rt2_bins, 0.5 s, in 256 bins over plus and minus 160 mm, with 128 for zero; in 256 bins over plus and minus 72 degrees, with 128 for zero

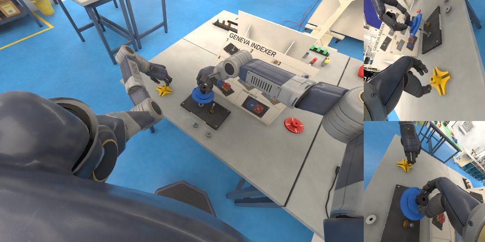R 569 139 148, 0 0 -100, 58 81 0, 34, tips 15 23 124, 24 71 125, 6 72 125, -10 43 56, -22 42 51. L 581 379 67, 36 3 -93, -25 97 -6, 36, tips 14 -21 124, 24 -72 125, 6 -72 125, -10 -40 66, -22 -39 59. Camera 96 31 661, 45 21 -87, 43 -90 0

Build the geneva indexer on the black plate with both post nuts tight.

0 128 129 121 128 129 129 204 128 128 128 128 128 128 128 128 128 128 128 128 128 128 128 128 128 128 128 128 128 161 128 128 128 128 128 128 128 128 128 128 128 128 128 128 128
